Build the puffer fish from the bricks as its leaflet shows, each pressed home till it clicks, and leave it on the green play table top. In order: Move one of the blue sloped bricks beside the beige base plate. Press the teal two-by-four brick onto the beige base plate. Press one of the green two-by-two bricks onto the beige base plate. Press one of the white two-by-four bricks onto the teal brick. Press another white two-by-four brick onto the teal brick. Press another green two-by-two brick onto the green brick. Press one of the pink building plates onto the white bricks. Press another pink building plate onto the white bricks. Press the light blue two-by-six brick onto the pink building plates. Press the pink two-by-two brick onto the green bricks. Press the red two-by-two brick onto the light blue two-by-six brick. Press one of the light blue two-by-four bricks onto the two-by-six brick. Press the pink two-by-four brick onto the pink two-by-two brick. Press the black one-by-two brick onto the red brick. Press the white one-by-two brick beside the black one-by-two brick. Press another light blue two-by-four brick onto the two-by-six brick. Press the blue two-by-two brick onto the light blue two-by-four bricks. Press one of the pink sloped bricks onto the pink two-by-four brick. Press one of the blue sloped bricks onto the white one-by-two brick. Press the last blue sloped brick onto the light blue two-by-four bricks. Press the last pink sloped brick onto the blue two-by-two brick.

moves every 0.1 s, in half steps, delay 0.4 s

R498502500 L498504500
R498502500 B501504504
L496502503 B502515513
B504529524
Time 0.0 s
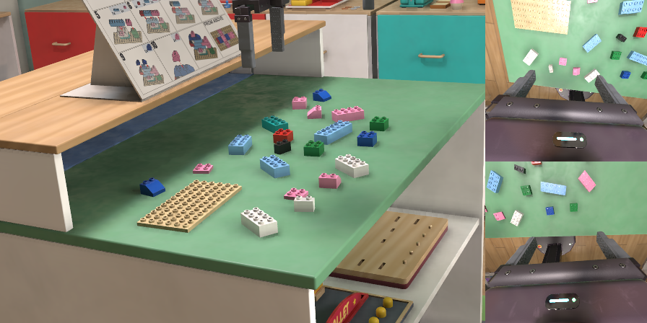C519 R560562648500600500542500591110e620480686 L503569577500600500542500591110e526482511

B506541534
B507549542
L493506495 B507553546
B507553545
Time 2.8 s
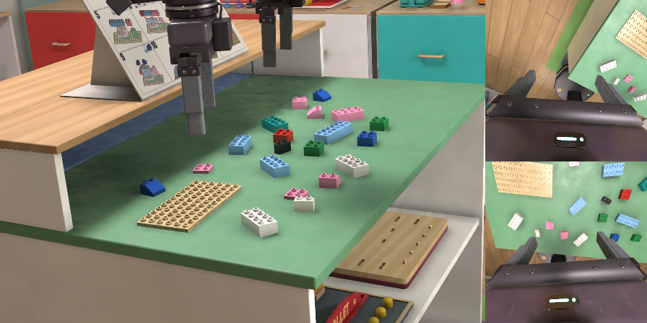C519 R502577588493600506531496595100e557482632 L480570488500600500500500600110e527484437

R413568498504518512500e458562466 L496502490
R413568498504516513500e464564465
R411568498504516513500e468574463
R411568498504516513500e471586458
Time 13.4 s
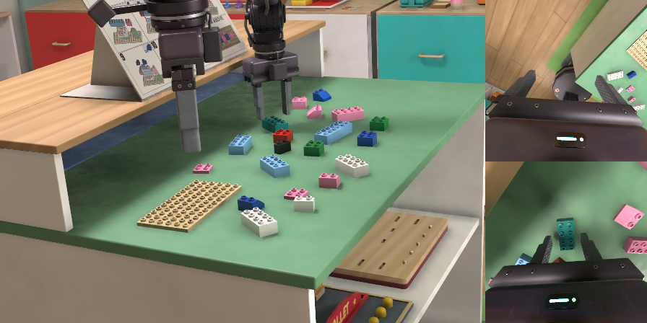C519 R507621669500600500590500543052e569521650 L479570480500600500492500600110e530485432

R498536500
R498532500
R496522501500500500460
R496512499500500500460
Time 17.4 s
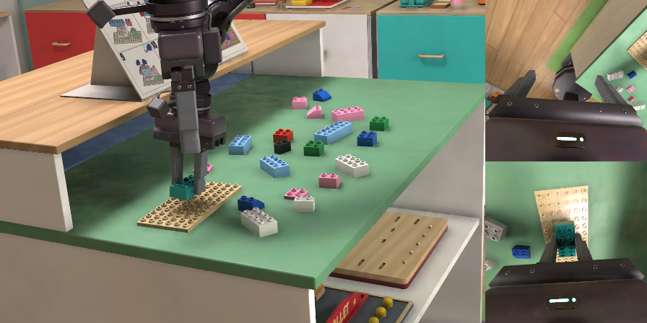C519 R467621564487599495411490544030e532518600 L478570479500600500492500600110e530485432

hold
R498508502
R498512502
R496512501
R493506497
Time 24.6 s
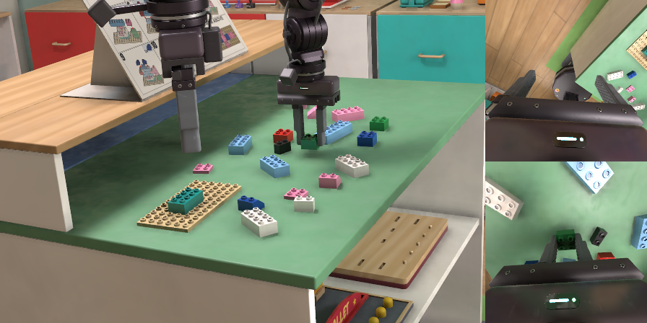C519 R521621621500600499408500539030e573514652 L479570480500600500492500600110e530485432

R423492438494504499500
R423494438493502497500
R421494438493502497500
R421494438496502499500
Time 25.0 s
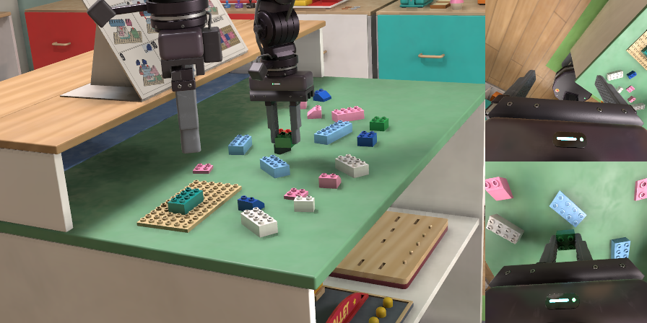C519 R506617609502600495408503540030e558515643 L478570480500600500492500600110e530485432

R425496439496502499500
R432504446494502499500
R445516458
R461528472498502500500
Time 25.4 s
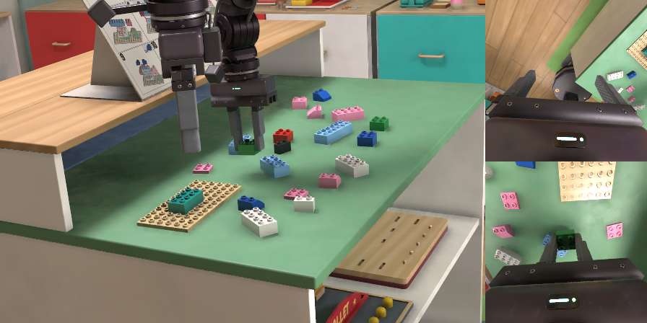C519 R489615595504599490410507542030e544517628 L478570479500600500492500600110e530485432

R477538485
R489538496
R494530501
R496518503
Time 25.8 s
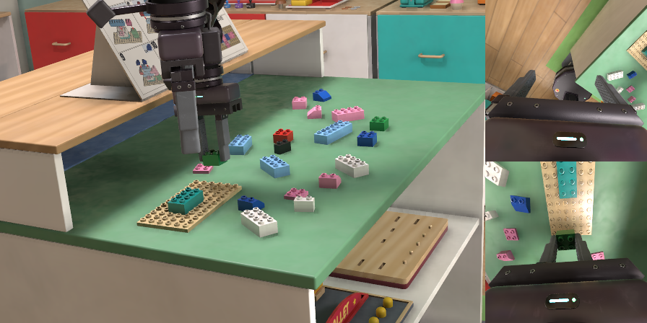C519 R476616584505599487410510543030e536521613 L478570479500600500492500600110e530485432

R496510503
hold
hold
hold
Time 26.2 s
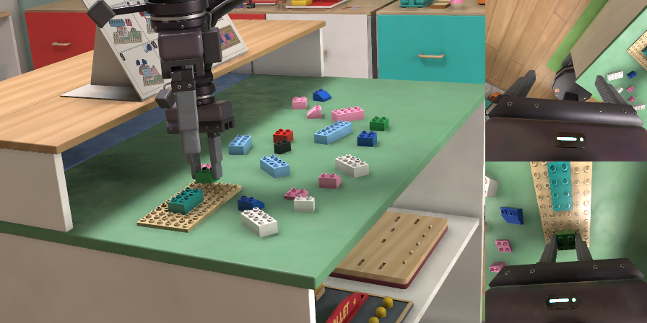C519 R475622582504599487410510543030e535524610 L478570479500600500492500600110e530485432

hold
hold
R496504503
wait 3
R496510503
R496516503
R494512499
R493506497
R498506498e502486512
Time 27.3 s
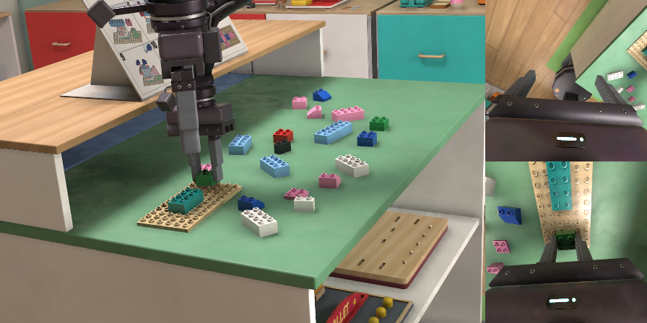C519 R474623583504599487410509543030e535525609 L478570479500600500492500600110e530485432

R502506500504502499500e504486513
R502506500508500501500
R496508499511500504500
R496508501513500506500
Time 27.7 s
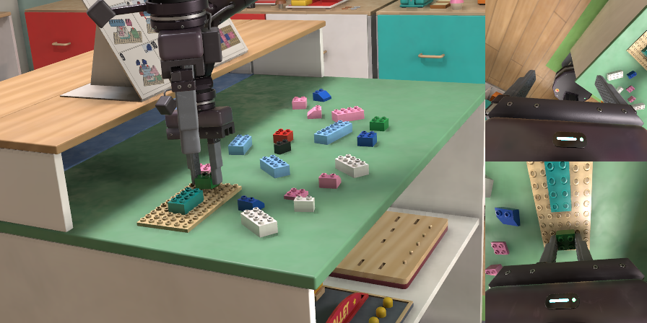C519 R474624582504599487410509543030e535525608 L478570479500600500492500600110e530485432

R496510501515500506500
R496516503511500502500
R496524503
R496524503
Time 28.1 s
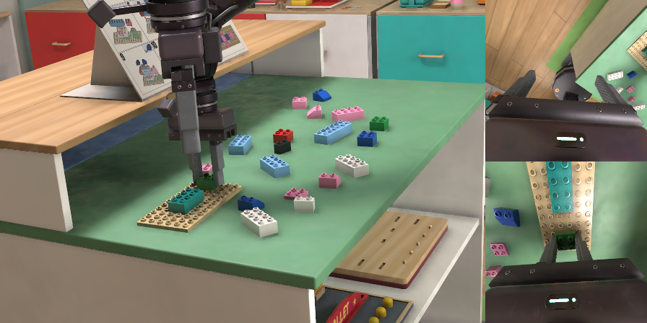C519 R475624582502600494410504544030e535524608 L479570479500600500492500600110e530485432

R496520503
hold
hold
R496512503500500500510
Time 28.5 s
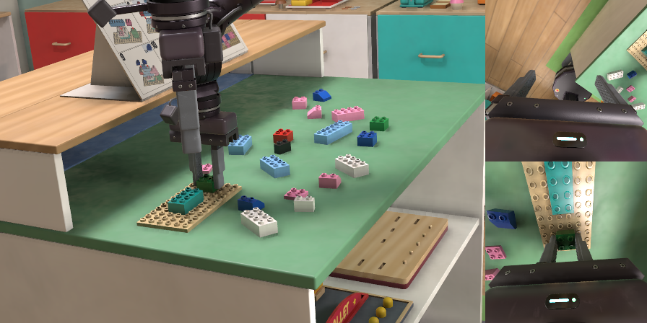C519 R475625582500600500410500544030e534524606 L479570479499600501492499600110e530485432

R496506503
hold
hold
hold
R498500500
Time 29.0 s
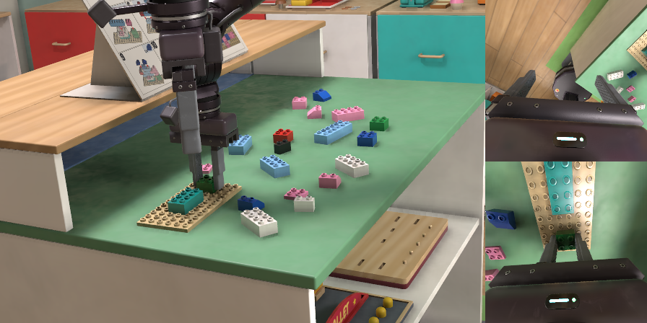C519 R475625582500600500410500544031e534524607 L478570479500600500492500600110e530485432

R498494500
R496484503
R498466502
R505452503500502498540
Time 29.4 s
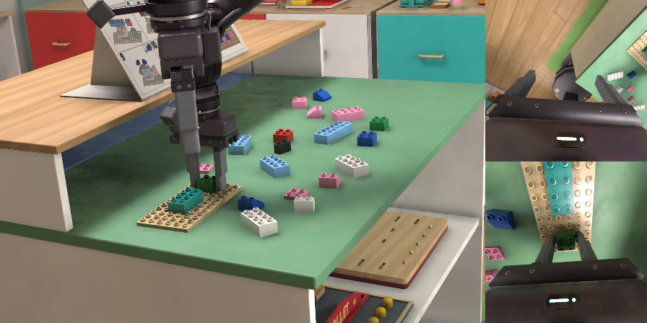C519 R475625582500600500410500544040e534524607 L479570479500600500492500600110e530485432

R522454509500508498540
R540464512500512500540
R561482516500520500540e535476575
R578500520500526498537e543488578 Le509498490
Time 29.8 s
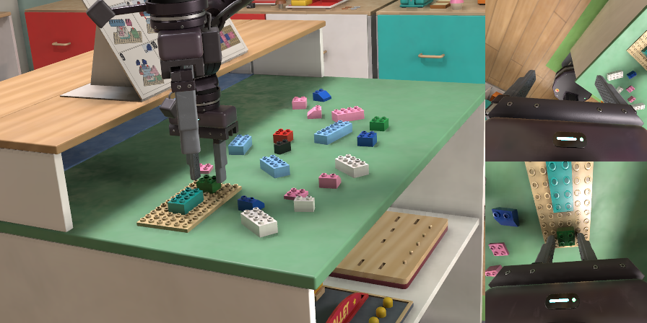C519 R475619582500600500410500545040e535519610 L478570479500600500492500600110e530485432

R589512522500526498500e551500579 Le509498490
R593514521498528498500e555504576
R595514521498530498500e558506570
R595514523500528498500e559506561
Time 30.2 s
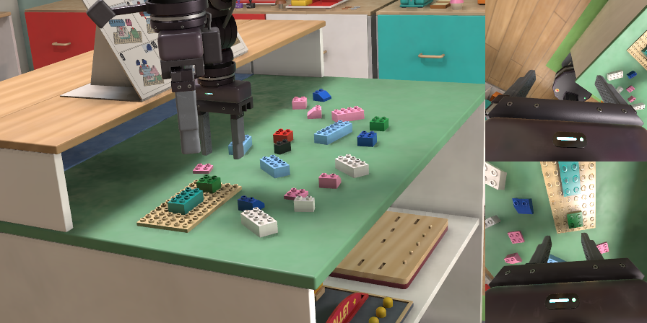C519 R487612584500600501417499555069e542515625 L479570479500600501492499600110e530485432

R595514523500528500500e562502557
R595514521500528500500e565508552
R590516520500528498500e565506548
R582518521500526498500
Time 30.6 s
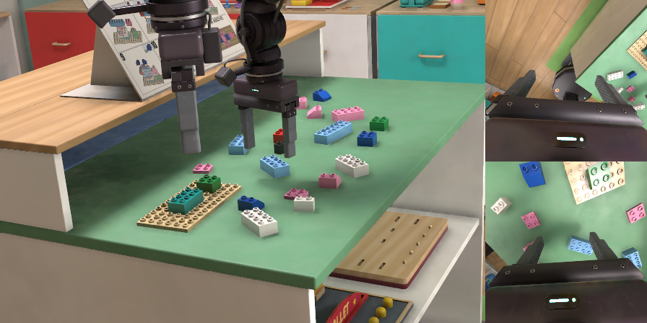C519 R510614590500600500433500574084e554517640 L479570479500600500492500600110e530485432

R568520517500520498500
R551522512500514498500
R527522506500508498500
R509518503500504500500
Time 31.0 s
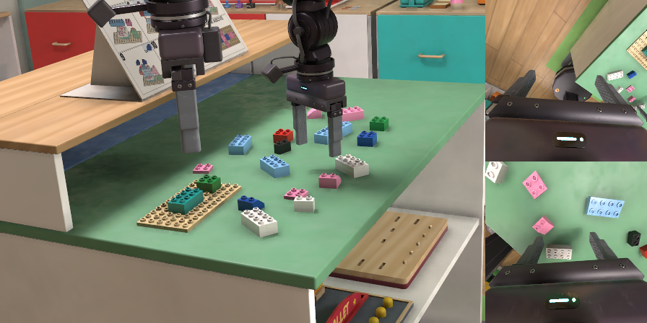C519 R529617594500600500449500586084e567518649 L479570479500600500492500600110e530485432

hold
hold
hold
hold
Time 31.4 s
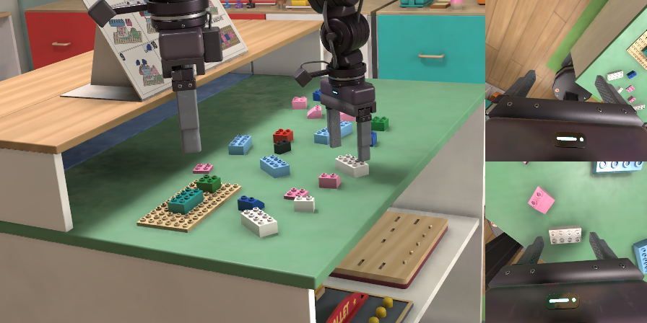C519 R539620596500600500457500590084e572520652 L479570480500600500492500600110e530485432

R500504500
hold
R500502500
hold
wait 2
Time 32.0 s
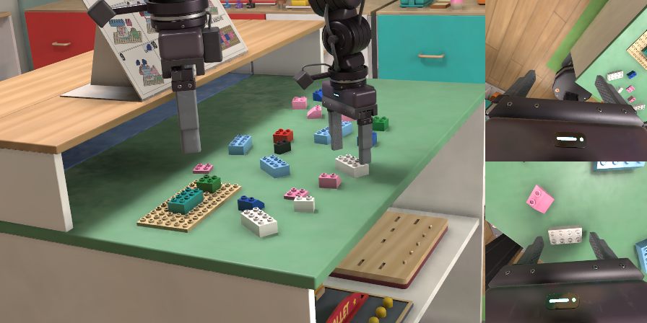C519 R539621596500600500458500591084e573521652 L479570480500600500492500600110e530485432

R498520500
R498536498
R498534498
R498524500
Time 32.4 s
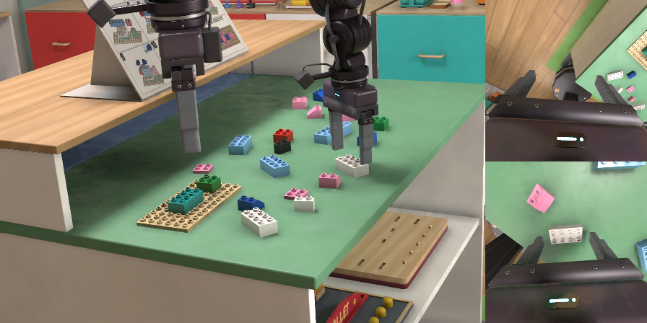C519 R539621596500600500458500591084e573520652 L479570479500600500492500600110e530485432

hold
R498506500
R498504500500502500460
R498502500500502500460
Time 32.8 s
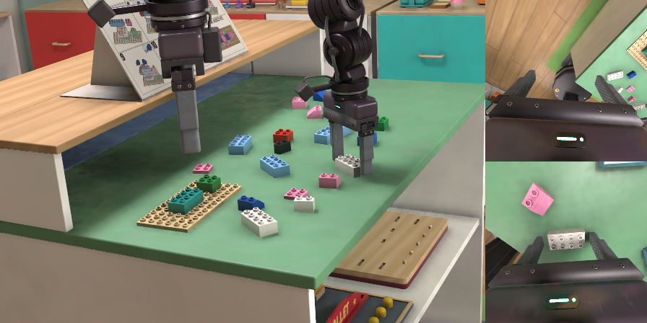C519 R539627596500600500458500591084e571523651 L478570480500600500492500600110e530485432

R498502500500500500460
hold
R498504500500500498460
R498504500500500498490
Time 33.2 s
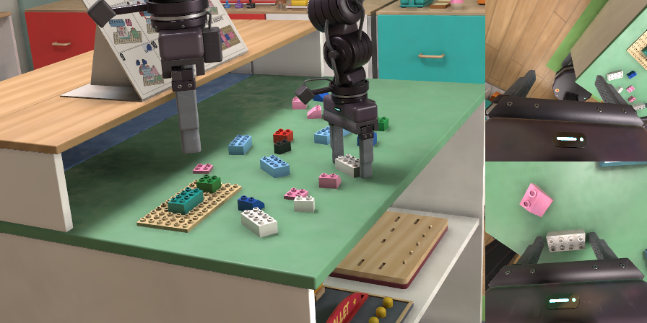C519 R539627596500600500458500591083e571524651 L479570479500600500492500600110e530485432

R498502500500500500490
R498494500500500500490
R496482501
R489468498500498500500
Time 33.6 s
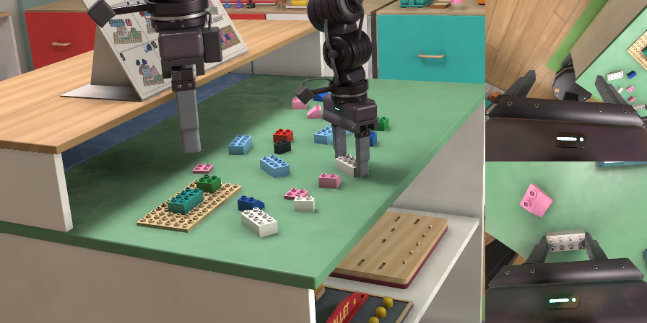C519 R539627596500600500458500591063e571524651 L479570479500600500492500600110e530485432

R481460493500494500500
R461462484498490500500e483478493
R440470477496484501500e467476483
R423482472496480501500
